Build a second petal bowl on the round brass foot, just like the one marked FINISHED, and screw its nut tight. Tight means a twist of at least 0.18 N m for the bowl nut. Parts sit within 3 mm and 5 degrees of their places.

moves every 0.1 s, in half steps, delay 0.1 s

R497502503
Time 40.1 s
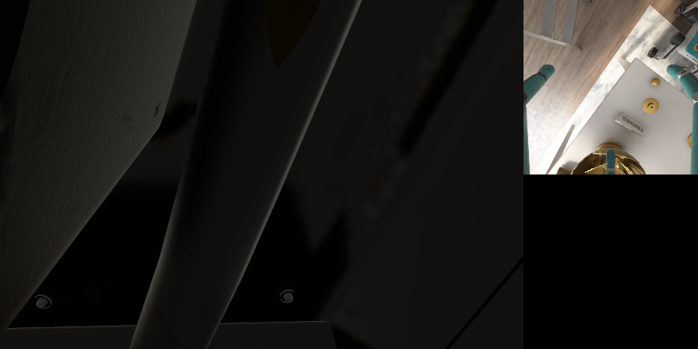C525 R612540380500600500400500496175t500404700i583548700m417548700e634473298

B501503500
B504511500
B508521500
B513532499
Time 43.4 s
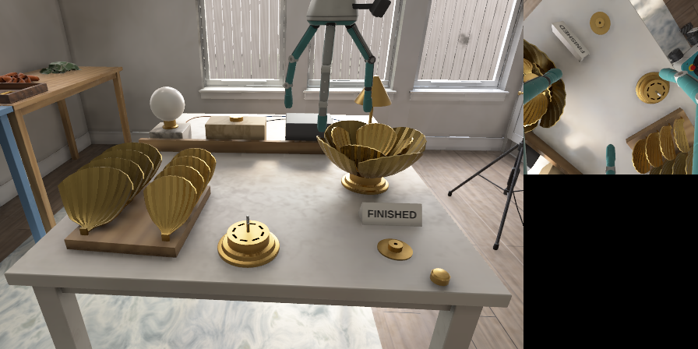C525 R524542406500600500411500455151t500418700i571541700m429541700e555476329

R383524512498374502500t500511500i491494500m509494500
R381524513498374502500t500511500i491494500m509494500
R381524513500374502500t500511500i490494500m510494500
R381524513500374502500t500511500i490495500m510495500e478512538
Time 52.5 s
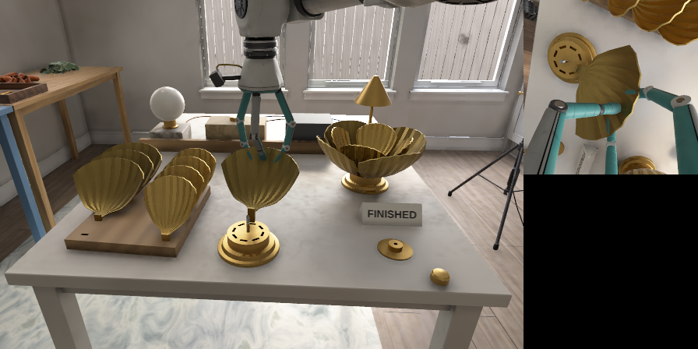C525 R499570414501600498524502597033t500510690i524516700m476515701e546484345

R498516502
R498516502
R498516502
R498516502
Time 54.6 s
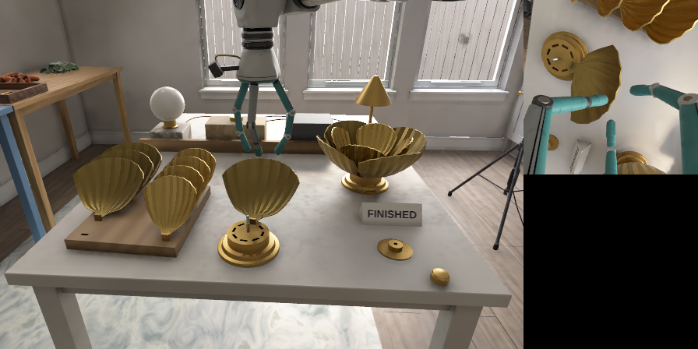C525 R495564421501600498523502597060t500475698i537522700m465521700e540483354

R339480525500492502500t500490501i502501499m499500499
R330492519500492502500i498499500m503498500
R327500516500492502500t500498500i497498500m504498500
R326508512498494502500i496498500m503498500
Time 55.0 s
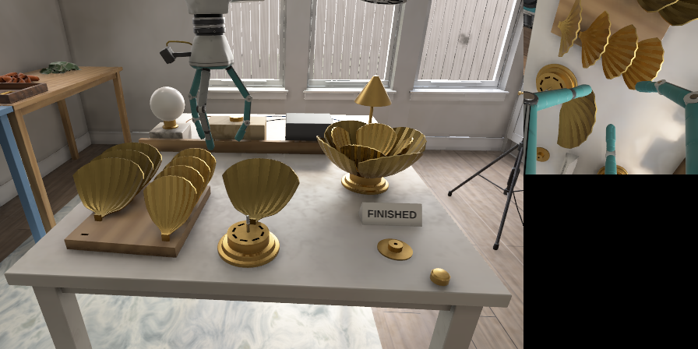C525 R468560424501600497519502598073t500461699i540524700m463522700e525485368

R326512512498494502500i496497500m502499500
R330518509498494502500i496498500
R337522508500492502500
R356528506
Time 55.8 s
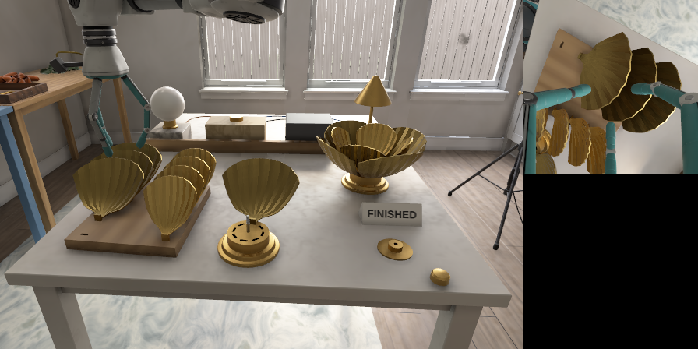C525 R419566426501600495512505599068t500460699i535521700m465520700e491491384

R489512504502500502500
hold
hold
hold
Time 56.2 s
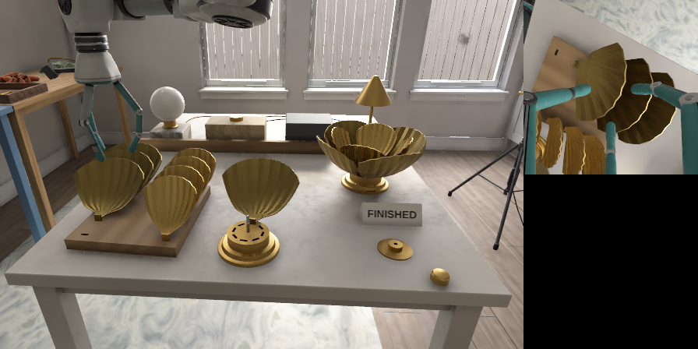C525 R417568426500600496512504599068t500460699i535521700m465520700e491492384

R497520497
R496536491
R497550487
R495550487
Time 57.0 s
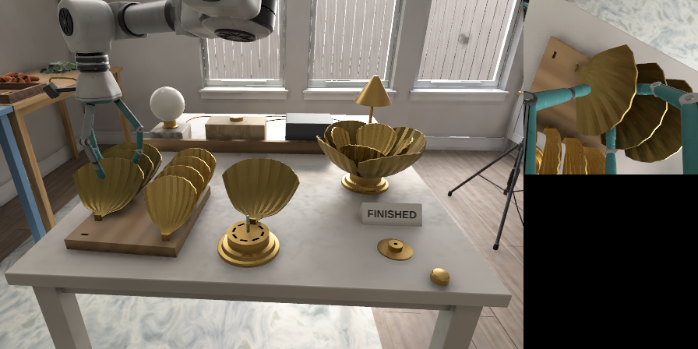C525 R417577423500600495512505599068t500460699i535521700m465520700e491496382

hold
hold
Rt500510502i488493500m512493500
Rt500517498
Rt500520496m510494500
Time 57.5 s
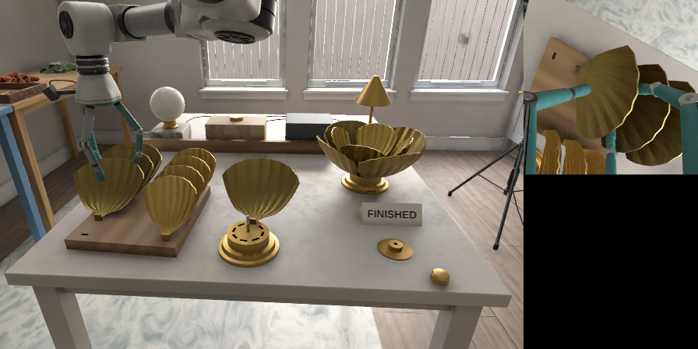C525 R417578423500600495512505599054t500466700i529517700m471517700e491496382

Rt500520495
Rt500517496
Rt500515496
Rt500514496m501499499
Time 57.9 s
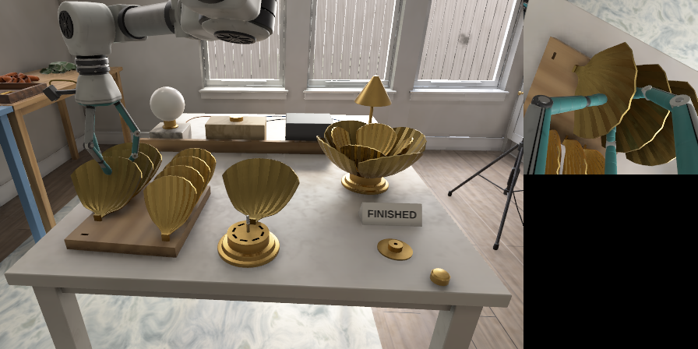C525 R417578423500600495512505599028t500492694i524514700m477513700e491496382

Rt500513496
Rt500512497m500499499
Rt500512496i499499499
Rt500513495i499497499
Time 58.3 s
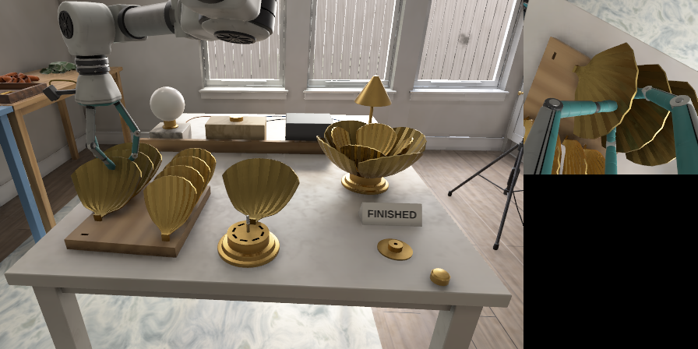C525 R417578423500600495512505599028t500506691i523516700m477515699e491496382

Rt500515493i499493498m500495499
Rt500515492i499489498m500492500
R499500504t500516490i499486498m501488500
R497480503t500517489i498483498m502484499
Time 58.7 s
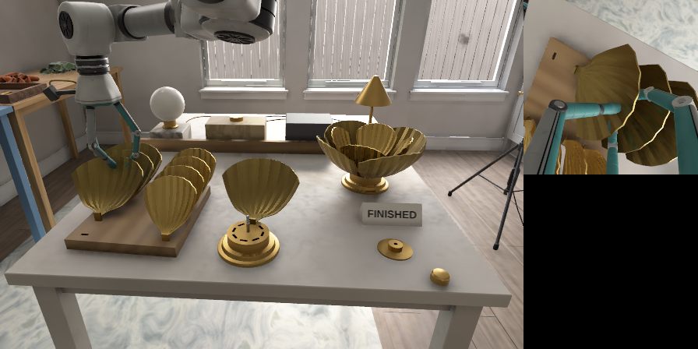C525 R417578423500600495512505599033t500510690i523517699m476517700e491496382

R499456504500502500500
R509428496500516500500
R524414483500534498500t500511496i498496499m504494497
R547410463500564498500t500509499i493493498m506493497
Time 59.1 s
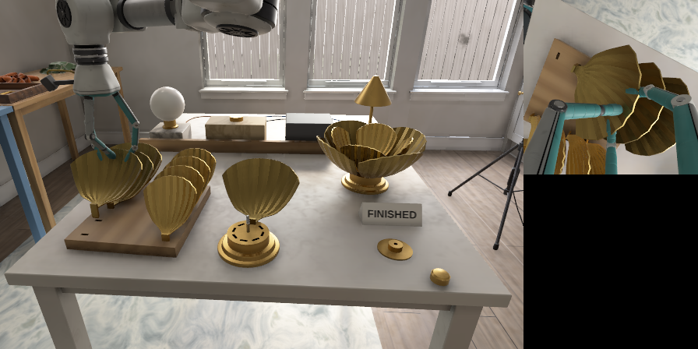C525 R417569422499600496517504599039t500513686i527516701m473516702e494492383

R565416446499586496500t500507501i489490496m507492497
R577428435499604496500t500509499i487486496m510487496
R581438429499610496500t500513494i487483495m511483495
R583450428499614496500t500517489i488481495m512480495
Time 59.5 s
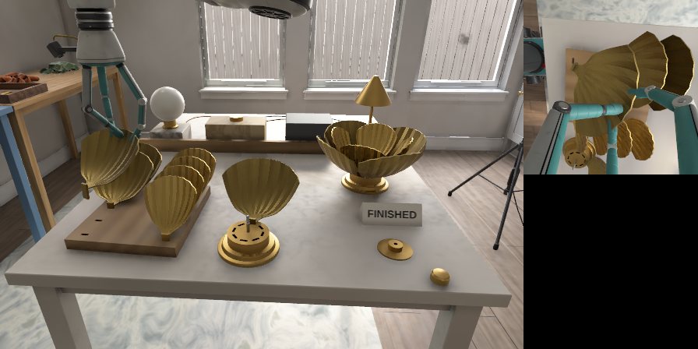C525 R429555413499600497562503578040t500513691i526518701m473519701e510488377

R583458426499614496500
R583466426499616496500
R581470425499616496500
R581476425499618496500
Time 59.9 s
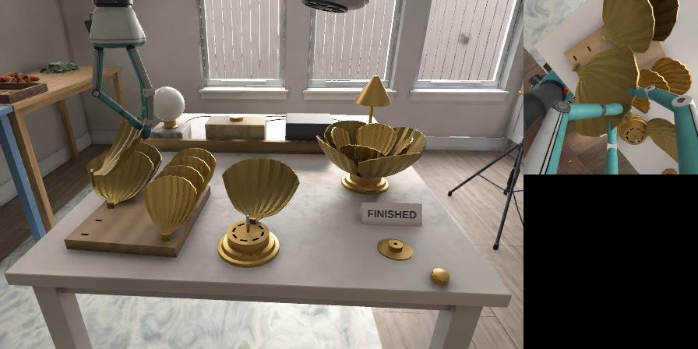C525 R444547400499600498598501521039t500513690i526518701m473518701e525486368

R583482426498618498500
R584488424498618498500
R586494424498618498500
R584504424498618498500
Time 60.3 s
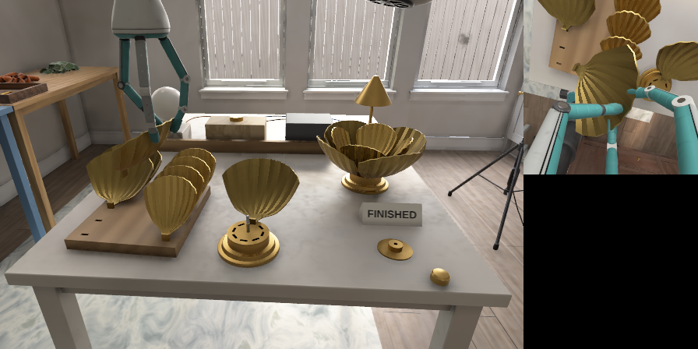C525 R459544386499600499588500453039t500513690i526518701m473518701e540484354

R584512424498618498500
R581524425498616498500
R581538427498614498500
R576560430500606498500
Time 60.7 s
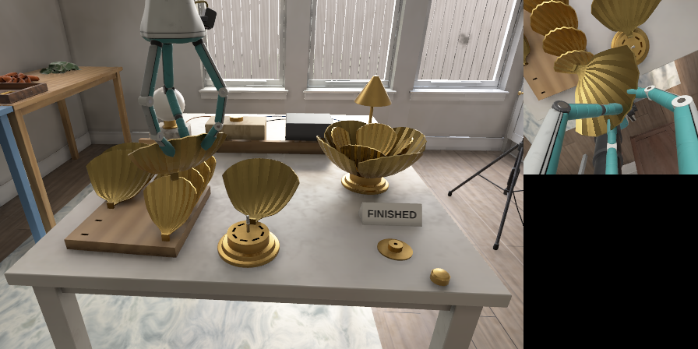C525 R474546373500600500538500407039t500513690i526518701m473518701e552481335

R568580439500596498500
R551590454500572500500
R533590472500548500500
R515574487500526500500
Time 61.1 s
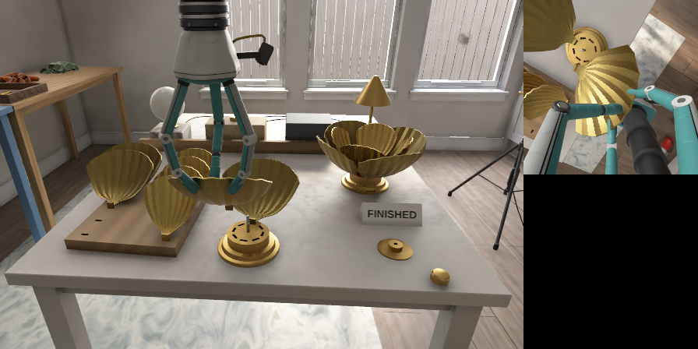C525 R485559362500600500485500401039t500513690i526518701m473518701e558478319

R505554497
R500532500
hold
hold
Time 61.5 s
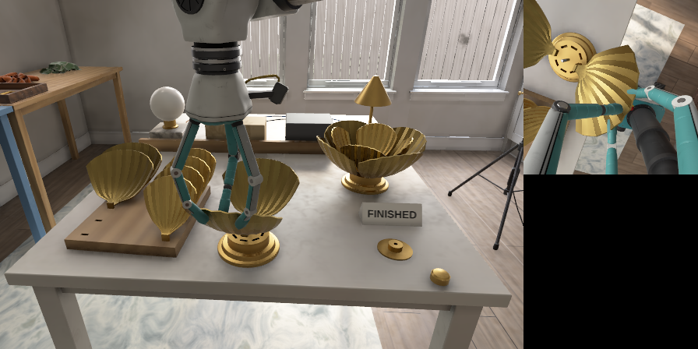C525 R487568361500600500478500403039t500513690i526518701m473518701e559479318

hold
hold
R497500503498502502500
R495500503
R495500503498502502500
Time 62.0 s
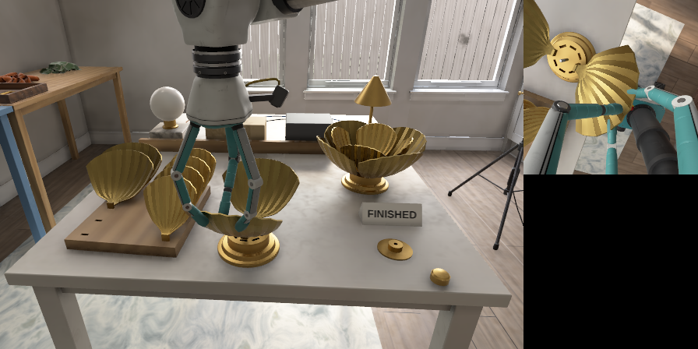C525 R487568361499600500477499403039t500513690i526518701m473518701e559479318

R495504503498500502500
R495508503
R498514502
R498516502
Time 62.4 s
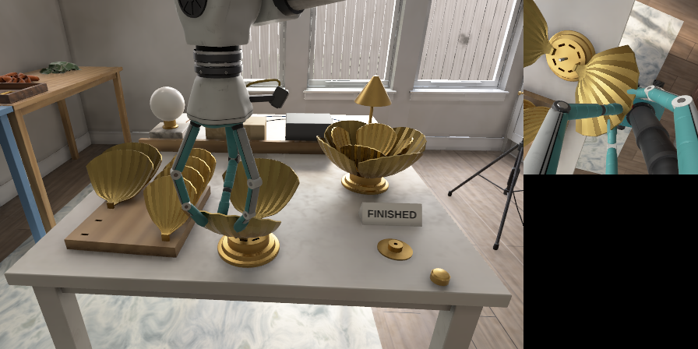C525 R486568361498600499477498403039t500513690i526518701m473518701e558479318

R497516503
R497516503
R497518503
R499518504
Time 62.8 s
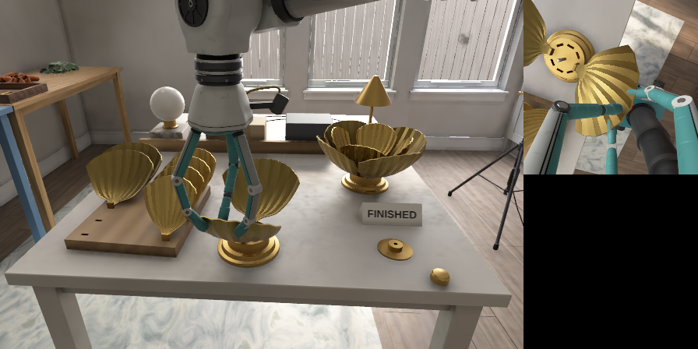C525 R486571361498600499477498403039t500513690i526518701m473518701e558480319

R497516503
R497514503
R497510503
hold
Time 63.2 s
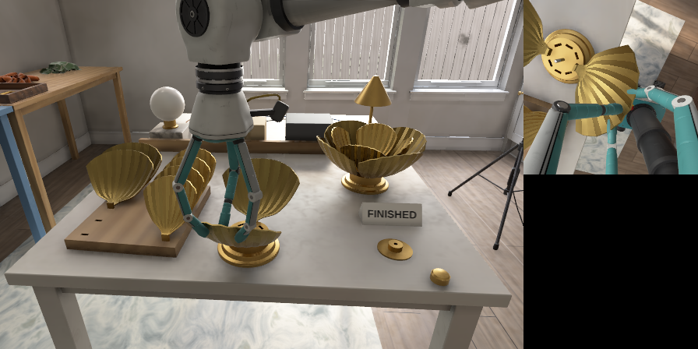C525 R486573361498600499477498403039t500513690i526518701m473518701e558481319

R497504503
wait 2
Rt500509495i498497499m502498499
R498502502t500499500i500499500m500500501
Ri501500500m499500500
R497498497t500497501i501500500m499499500
R494482489t500498500i502500499m498500499
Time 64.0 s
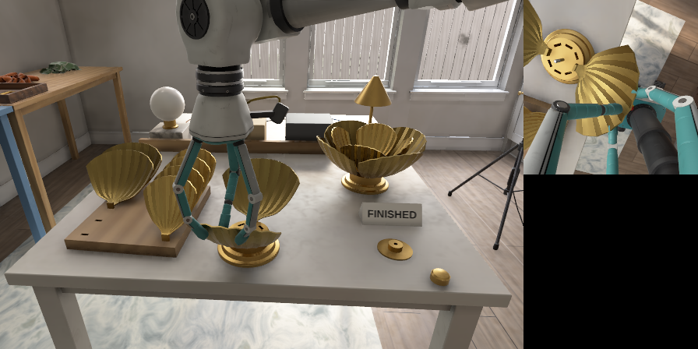C525 R486573361498600499477498403040t500512690i527520701m472519701e558481319

R490464479t500497501i503501500m497501500
R485446474500494500500t500481505i507502499m493502499
R478438481500484500500t500465507i510503499m490504499
R460440506500460500500t500462507i512505499m487505499e502480502
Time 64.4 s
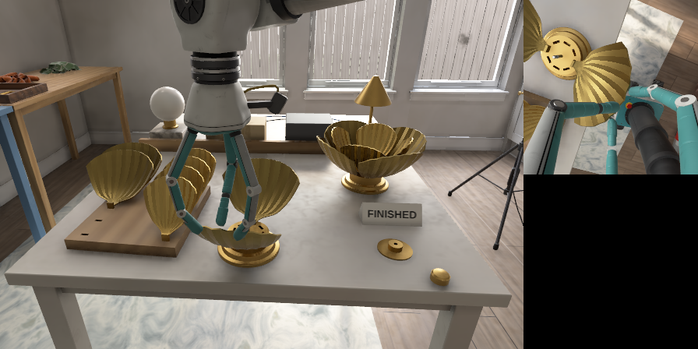C525 R485566357498600499479499402041t500498694i533521700m467521700e559478317

R441448535500434500500t500472504e489502541
R427464564498410500500t500485502i504501500m497501500e473522576
R418476585498394500500i499499500m501499500e462532592
R416486597500388502500i497498500m503498500e451530594
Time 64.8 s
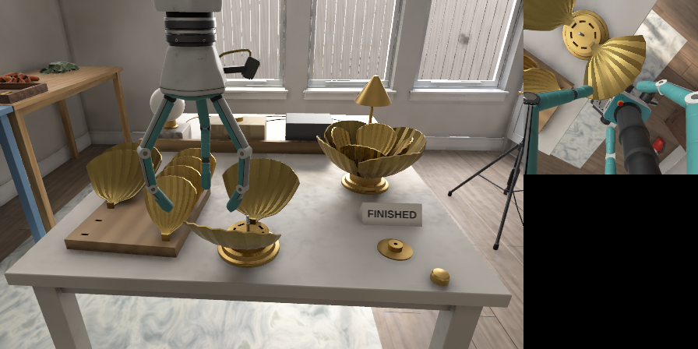C525 R476558363499600499519499402079t500462699i542525700m457525700e553483333

R415492600500386502500t500499500i496498500m504498500e448524591
R417498603502386502500i496497500m504498500
R417502603502386502500t500499500i496497500m504498500
R418508605502386502500i496498500m504498500
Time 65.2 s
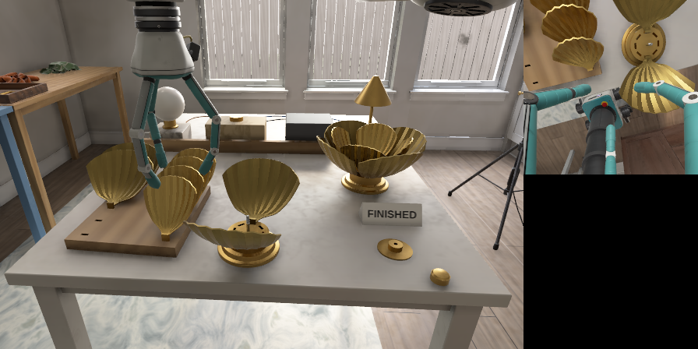C525 R461556380499600497576499435073t500460700i538522700m461522700e540488352

R420510606502386502500m503498500
R420512608501386504500
R420514608501388504500
R419516610501388504500
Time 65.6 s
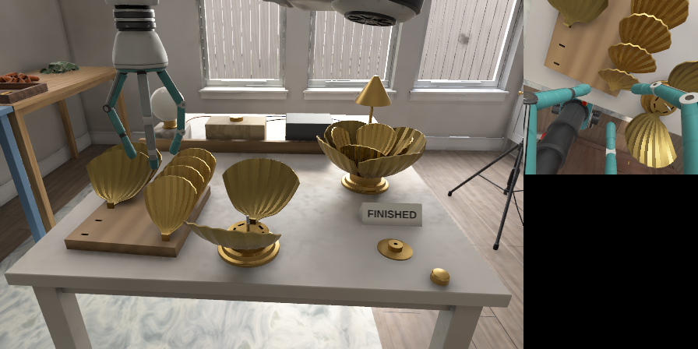C525 R448557398499600496600501497068t500460700i535521700m465520700e524490367

R421518610503388505500
R421520610503386505500
R421522610503388505500
R422526608501390504500
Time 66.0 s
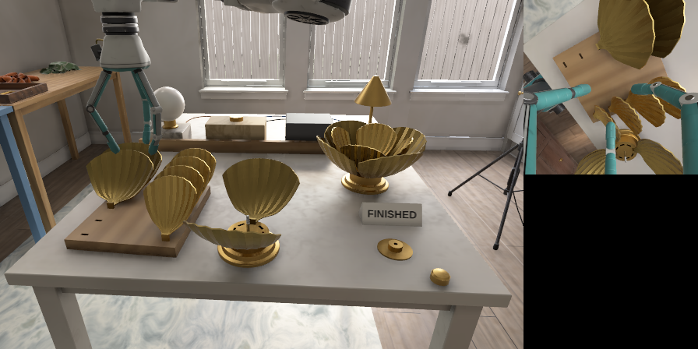C525 R434560416499600496580503560068t500460700i535521700m465520700e507490378

R427528603501394504500
R435530592501406504500
R447530577503422503500
R462528555503446503500
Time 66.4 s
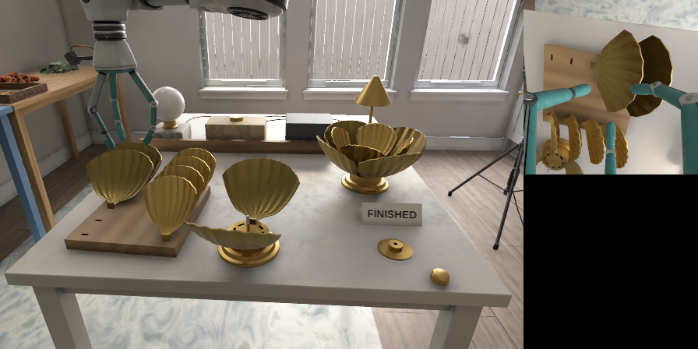C525 R423564433500600494532505595068t500460700i535521700m465520700e489489385

R474524537503464503500
R488518520
hold
hold
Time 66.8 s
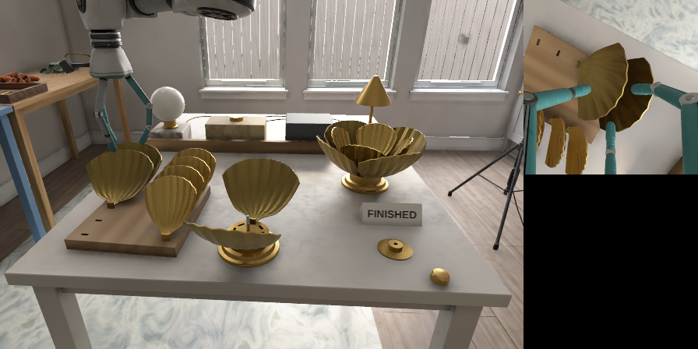C525 R419568439499600496512504599068t500460700i535521700m465520700e485489386

hold
hold
R496522499
R495538493498500500500
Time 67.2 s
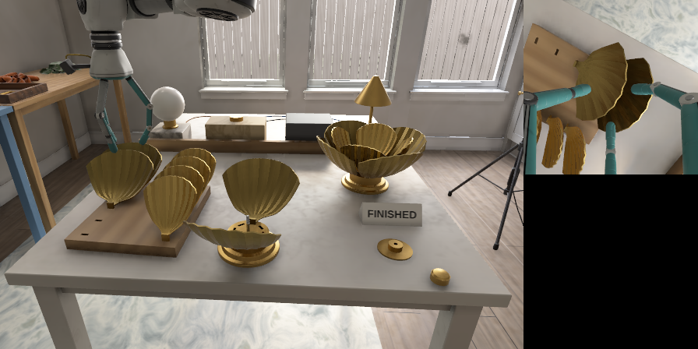C525 R419568439499600496512504599068t500460700i535521700m465520700e485490386

R494550489
R494550489
R496540491
R497530495
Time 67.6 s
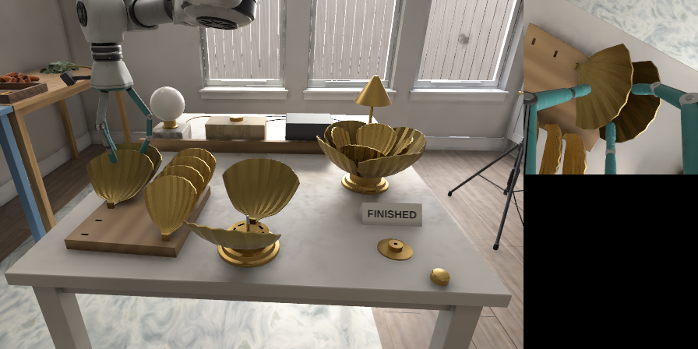C525 R418575436499600495512505599068t500460700i535521700m465520700e485493385

R498518500
hold
hold
hold
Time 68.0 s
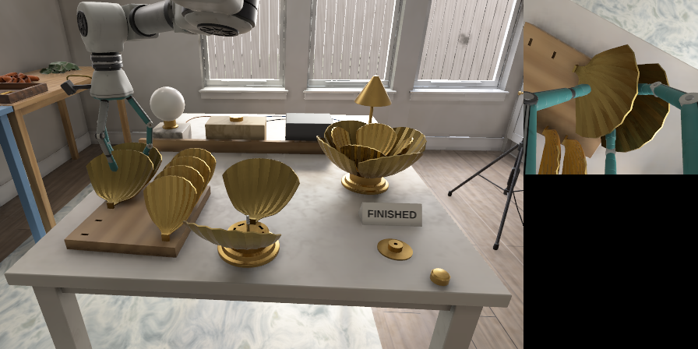C525 R418578435499600495512505599068t500460700i535521700m465520700e485494384

Rt500513500i490494500m510494500
Rt500512501i488493500m512493500
Rt500520496
Rt500520495i496497500
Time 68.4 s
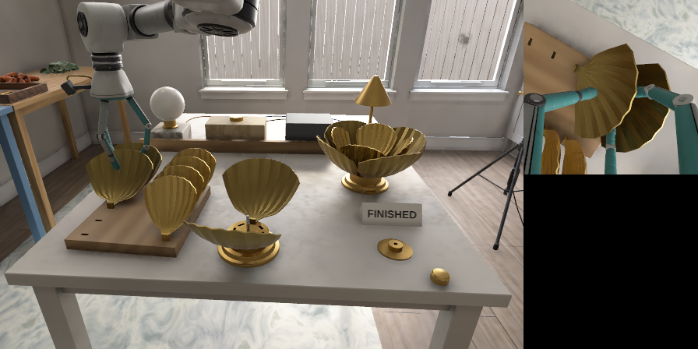C525 R418578435499600495512505599042t500475699i524515700m475514700e485494384

Rt500520494
Rt500516496
Rt500514496
Rt500513496
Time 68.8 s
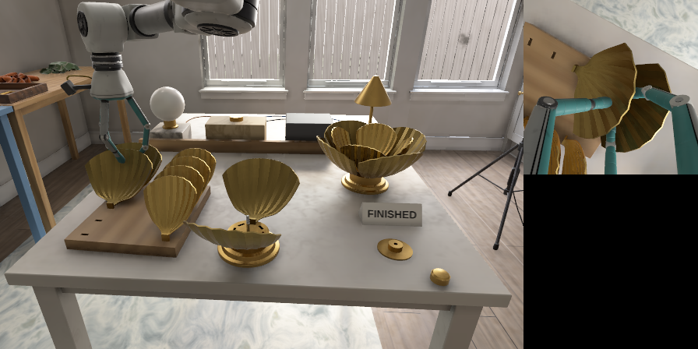C525 R418578435499600495512505599024t500500692i523514700m476514700e485494384

Rt500513496
Rt500513495i499499499m501499499
Rt500513495i499497499m502497499
Rt500514493i498494498m503494498
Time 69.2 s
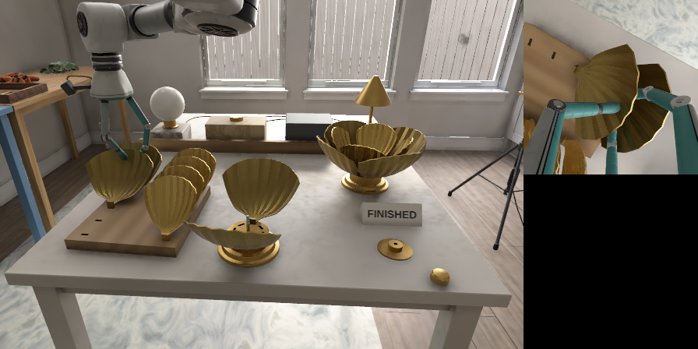C525 R418578435499600495511505599033t500510690i524517700m476517700e485494384

Rt500515492i498490497m504490497
R497498503t500516491i497486497m505487497
R497478503t500517490i496482497m506483497
R499452504
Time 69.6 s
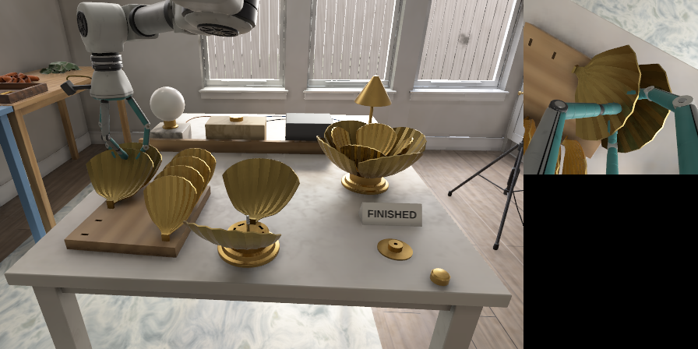C525 R418577435499600495512505599034t500511689i524517699m476517700e485494385

R515422497500508500500
R535400487500518498500
R570394470500534498500
R598400451498546498500
